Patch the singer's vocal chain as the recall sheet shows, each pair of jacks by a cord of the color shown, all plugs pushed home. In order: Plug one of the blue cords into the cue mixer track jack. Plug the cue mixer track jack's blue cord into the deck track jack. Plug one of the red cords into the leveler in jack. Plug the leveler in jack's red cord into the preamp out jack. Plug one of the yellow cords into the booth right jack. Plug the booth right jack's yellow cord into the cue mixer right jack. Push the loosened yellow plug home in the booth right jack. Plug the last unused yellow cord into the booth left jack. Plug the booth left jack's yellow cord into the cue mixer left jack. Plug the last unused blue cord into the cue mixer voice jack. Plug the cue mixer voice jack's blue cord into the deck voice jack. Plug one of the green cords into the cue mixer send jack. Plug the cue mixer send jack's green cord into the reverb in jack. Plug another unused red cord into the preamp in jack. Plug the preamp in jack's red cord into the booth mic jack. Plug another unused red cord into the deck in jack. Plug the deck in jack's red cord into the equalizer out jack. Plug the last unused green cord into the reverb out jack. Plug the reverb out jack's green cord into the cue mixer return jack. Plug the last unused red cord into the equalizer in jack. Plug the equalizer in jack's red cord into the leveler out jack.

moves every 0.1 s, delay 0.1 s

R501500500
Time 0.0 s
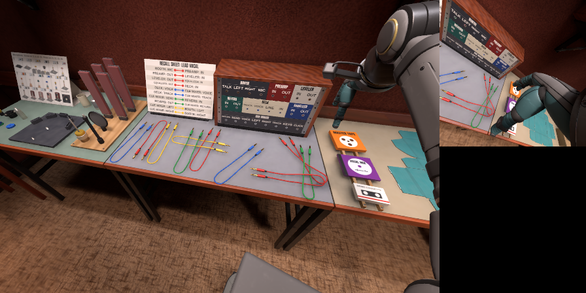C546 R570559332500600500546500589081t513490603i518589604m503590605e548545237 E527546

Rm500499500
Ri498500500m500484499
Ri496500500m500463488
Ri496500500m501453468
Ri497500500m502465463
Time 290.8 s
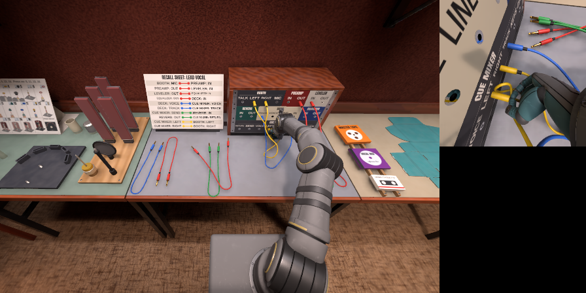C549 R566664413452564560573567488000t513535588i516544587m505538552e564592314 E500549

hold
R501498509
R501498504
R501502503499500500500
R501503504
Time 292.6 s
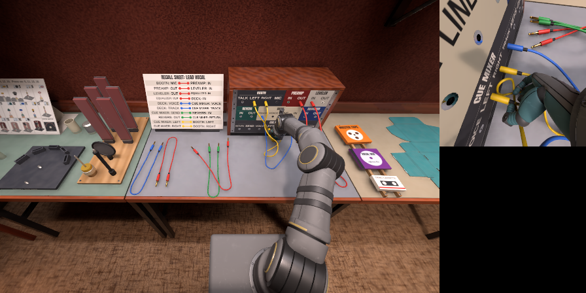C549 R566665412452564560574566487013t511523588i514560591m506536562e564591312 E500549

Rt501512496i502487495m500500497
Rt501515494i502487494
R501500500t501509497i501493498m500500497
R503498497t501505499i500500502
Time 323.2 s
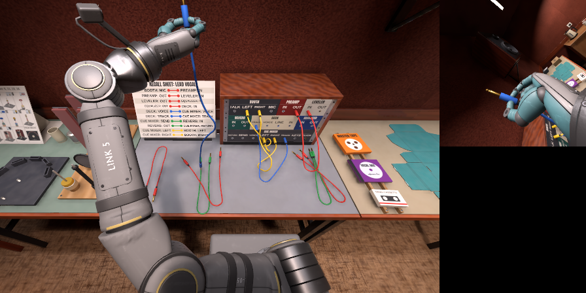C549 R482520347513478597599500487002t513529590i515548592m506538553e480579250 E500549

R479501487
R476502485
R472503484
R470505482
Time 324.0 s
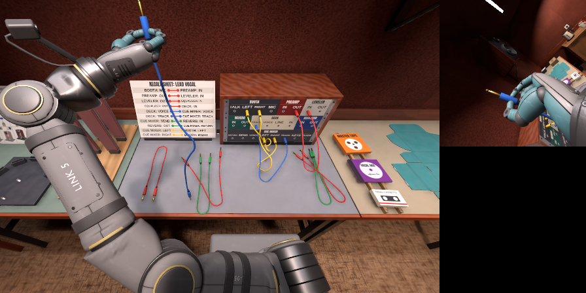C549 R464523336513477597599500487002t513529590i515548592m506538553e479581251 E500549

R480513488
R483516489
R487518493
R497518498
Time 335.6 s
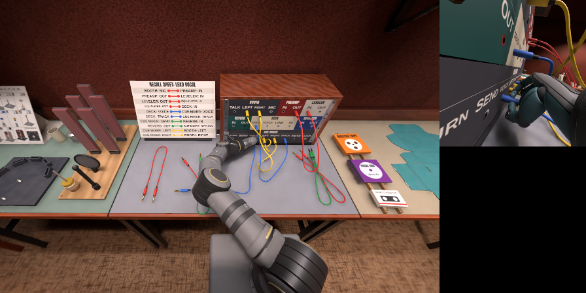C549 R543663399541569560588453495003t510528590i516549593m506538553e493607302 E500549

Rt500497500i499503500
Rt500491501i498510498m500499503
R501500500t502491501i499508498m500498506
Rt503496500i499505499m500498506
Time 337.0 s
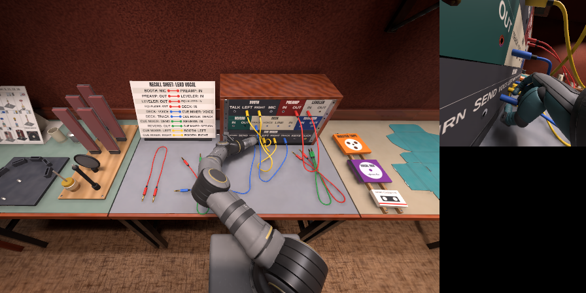C549 R543663398541569559588453495014t514521591i514558592m505537564e492606301 E500549

R491480474m500500499
R488478464501500500500m500500498
R485476456502500501500e478471461
R477477455503500502500
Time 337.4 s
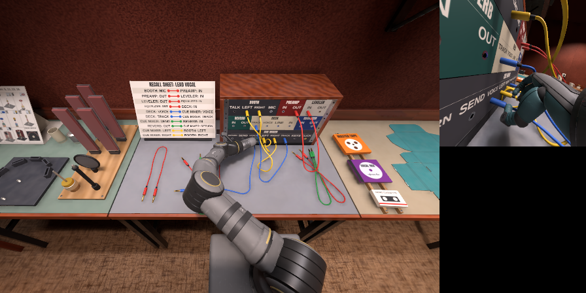C549 R540657391540569560588453495014t514521591i514558592m505537564e487600295 E500549

R467476461503500502500
R457476470504500502500
R449477479505501502500e493482470
R447475483505501503500e493488472
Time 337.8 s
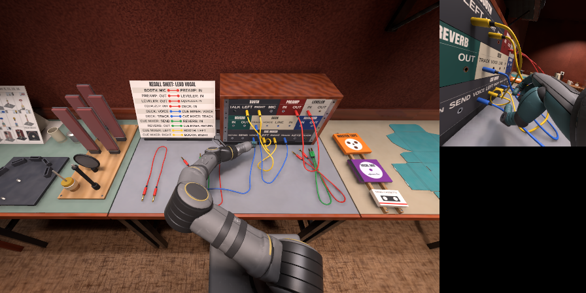C549 R530649378538568563589455495014t514521591i514557592m505537563e481591281 E500549

R448473485505500503500e494491473
R453466484505500503500
R461459483506500503500
R470456483505500503500
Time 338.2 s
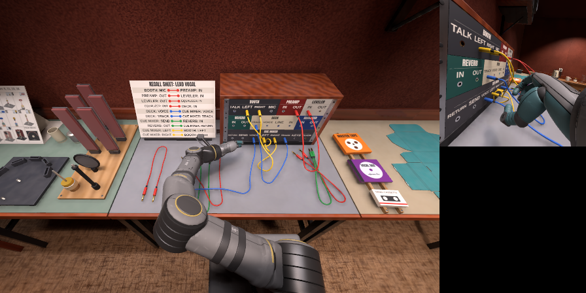C549 R513640372536565566590458492014t514521591i514557592m505537563e479587272 E500549

R479459485504500502500
R485467488
R490476492
R494485495501500500500
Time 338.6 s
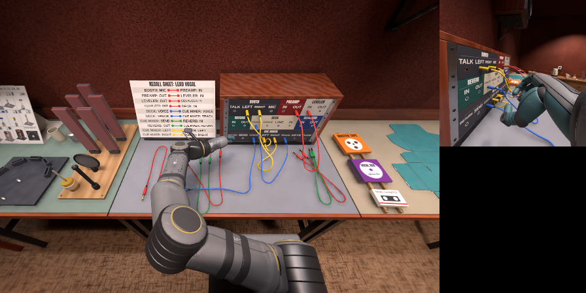C549 R504627367535563570592461490014t514521591i514557592m505537563e480581264 E500549

R498492498
hold
hold
hold
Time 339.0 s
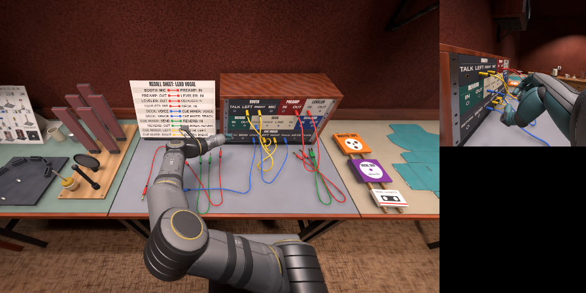C549 R503623366535562570591461489014t514521591i514557592m505537563e480579262 E500549

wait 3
R501500501
hold
hold
Re503494503
Re507489506
Re509486509
R498502498499499501500
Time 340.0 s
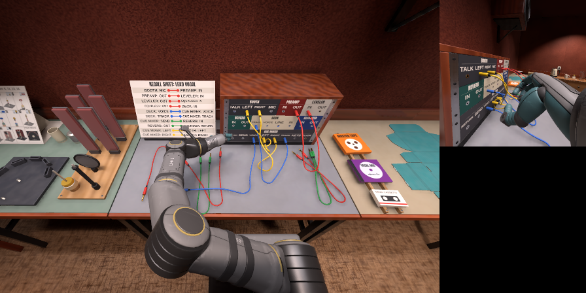C549 R503623366535562570591461489014t514521591i514557592m505537563e481578263 E500549

R494505494498497502500e501496493
R487512487496492503500e497501480
R480517481495487505500e495503468
R476521477492481506500e500497463
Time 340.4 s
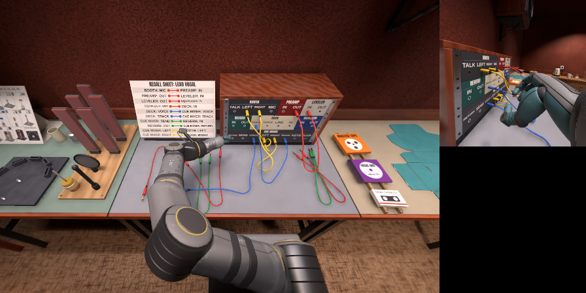C549 R500626364530565570593463495014t514521591i514557592m505537563e482576262 E500549

R474523475490478507500e507489464
R474523475488475507500e514482470
R475523476488475506500e518478476
R476521477487474505500e519477482
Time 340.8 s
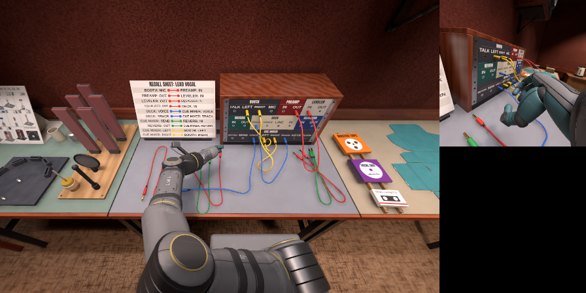C549 R490633356508574567593470522014t514521591i514557592m505537563e483573251 E500549

R476521478487474504500e521476489
R477520479486474503500e523474497
R477520479486475502500e526472505
R477520479485475501500e524475509
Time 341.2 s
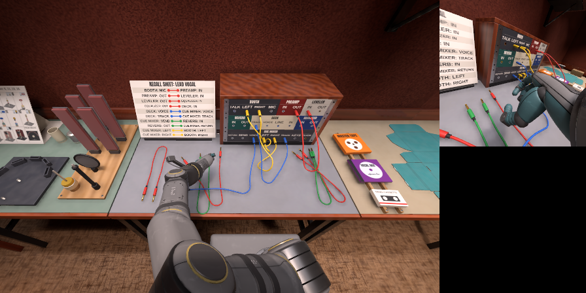C549 R481641347485584553582481555014t514521591i514557592m505537563e492564247 E500549

R476521479485474500500e520480509
R476522479486474499500e514487508
R475525479486474498500
R474530480487475497500
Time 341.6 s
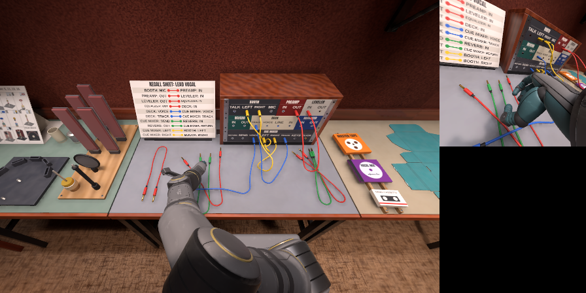C549 R473648340474590535565489575014t514521591i514557592m505537563e496559249 E500549

R473536481487475496500
R477537486489480497500
R483535491492486498500
R490528497496493499500
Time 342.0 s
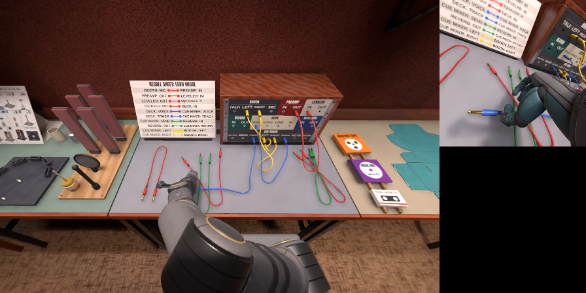C549 R464660334471595515543498590014t514521591i514557592m505537563e495560252 E500549

R495520500
R498512501
R500507501
hold
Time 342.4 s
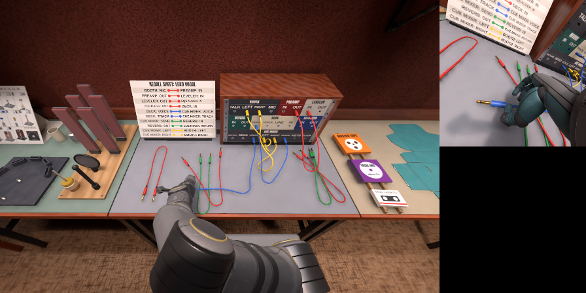C549 R462666333471595512539500592014t514521591i514557592m505537563e490565253 E500549

hold
R500500501
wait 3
R500502501
R499505502
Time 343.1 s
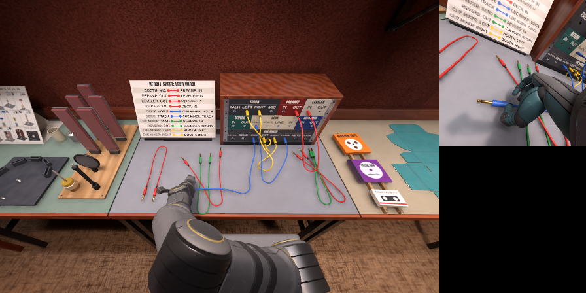C549 R462667333471595512539500592014t514521591i514557592m505537563e489566253 E500549

R497510503
R496514504
R496517504
R497517503
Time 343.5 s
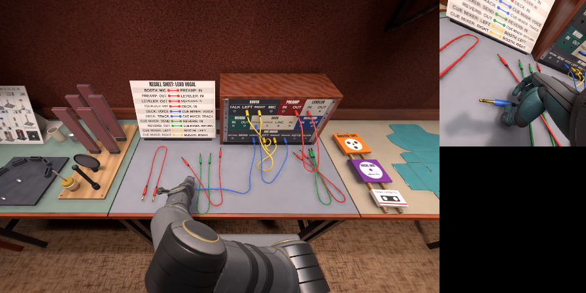C549 R461670334472595512539500592014t514521591i514557592m505537563e487568254 E500549

R498514502
R499511501
R499507501
R500505500
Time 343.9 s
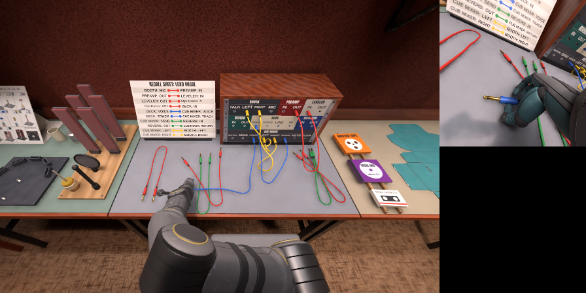C549 R460675334471595512539500592014t514521591i514557592m505537563e483573254 E500549

hold
hold
Rm500499501
hold
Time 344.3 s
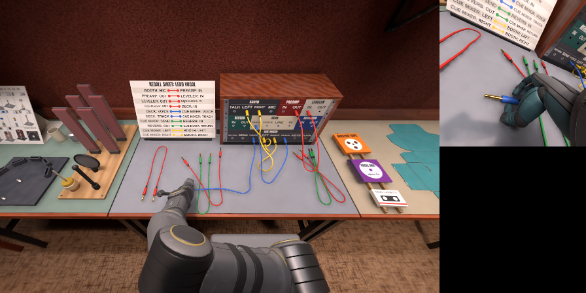C549 R460676335471595512539500592013t514521590i514557591m505537561e483574254 E500549

hold
Rm501500502
hold
Rt500505500i500495500m500501501
hold
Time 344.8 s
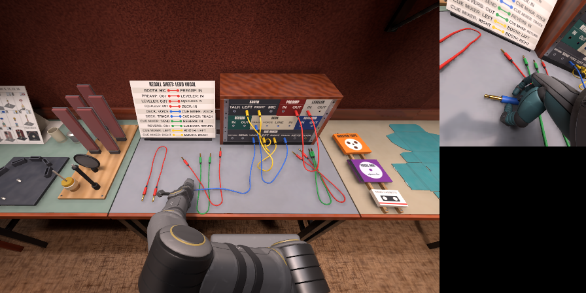C549 R460676335471595512539500592013t514522590i514557591m506536562e483574254 E500549

Ri500495500
Rt500498500i501495500
Ri501495500
Ri501495500
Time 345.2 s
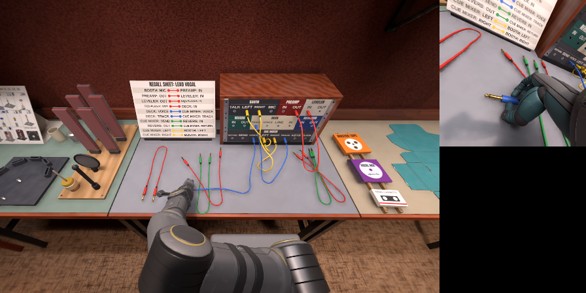C549 R460676334471595512539500592007t514525590i515552592m505537562e483574254 E500549

Ri500495500
Rt500501500i500499499
Rt501505498i501496497m500500499
Rt501509497i502492495m500500497
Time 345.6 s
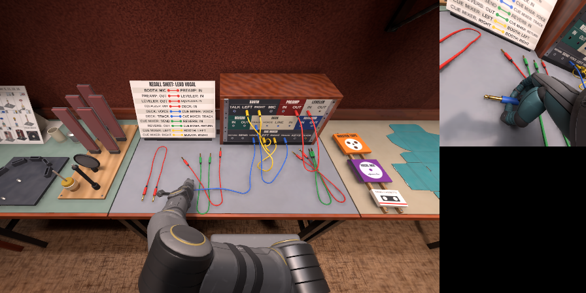C549 R460676334471595512539500592007t514523590i515548592m505537561e483574254 E500549

Rt501510497i502491495
Rt500510496i501490495m500500497
Ri500491496
Rt501510496m500500497
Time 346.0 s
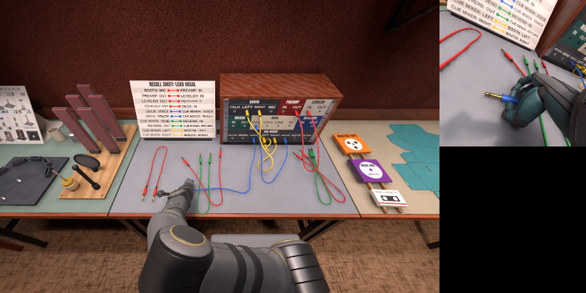C549 R459676334471595512539500592003t515526590i519545590m505537558e483574254 E500549

hold
hold
Rm500500498
hold
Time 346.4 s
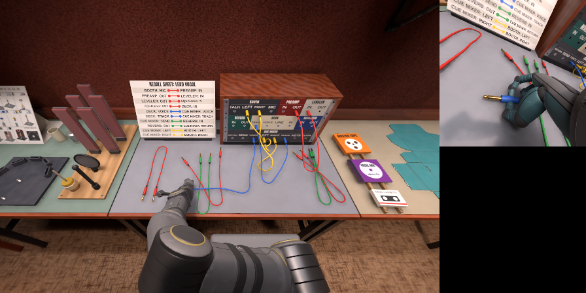C549 R459676334471595512539500592002t515526590i521545591m505537555e483574254 E500549

hold
Rt502510495i496491495m500501499
hold
Re497505495
Re496507493
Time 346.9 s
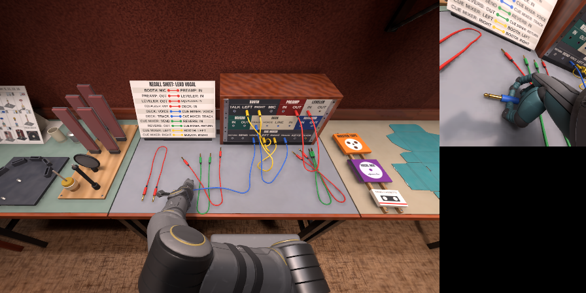C549 R459676334471595512539500592003t515527590i519545591m505537553e483574254 E500549

Re495508491
hold
R501501501500500501500e496508492
R501501501503500506500
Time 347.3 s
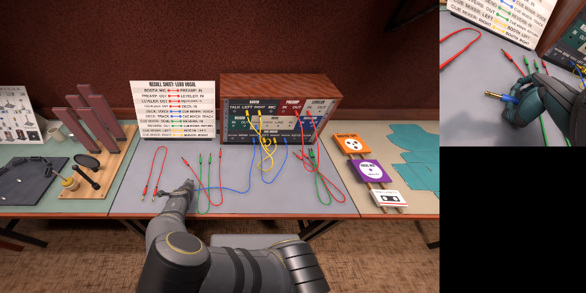C549 R459676334471595512539500592003t515527590i518546591m505538553e482576252 E500549

R502501501505500511500t503510496
R502501501508500516500
R502501501508500520500
R501501501509500521500e491524481
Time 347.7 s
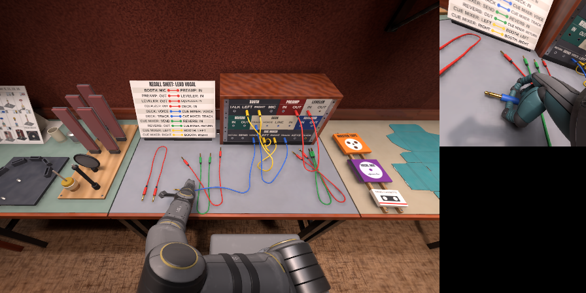C549 R459676334463591516539500592003t516527590i518546591m505538553e480578248 E500549

R501501501509500521500
R501501500508500518500
R501500500506500514500
R501500500504500509500
